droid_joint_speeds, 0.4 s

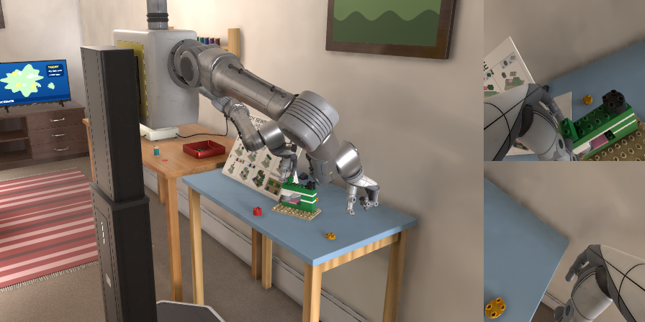R joints 6 80 -51 114 13 -35 74, 491 -461 111, 0 0 -100, 100 0 0, 28, tips 15 20 122, 17 81 123, 7 47 80, -11 43 71. L joints 62 8 -96 99 30 -103 134, 495 -109 110, 0 0 -100, -91 -40 0, 14, tips 16 -29 122, 18 -70 123, 7 -48 67, -11 -47 60. Torso joints 815. Base. Camera -512 -1299 687, 53 79 -31, 83 -56 -1

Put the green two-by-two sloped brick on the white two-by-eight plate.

[0.01, 0.00, 0.00, -0.01, 0.01, 0.00, 0.00, 0.73, 0.000, 0.000, 0.000, 0.000, 0.000, 0.000, 0.000, 0.000, 0.000, 0.000, 0.000, 0.000, -0.02, -0.02, -0.03, -0.06, -0.02, 0.05, -0.01, 1.00, 0.002, -0.002, 0.003, 0.000, 0.000, 0.000, 0.000, 0.000, 0.000, 0.000, 0.000, 0.000, 0.000, 0.000, 0.000, 0.000]
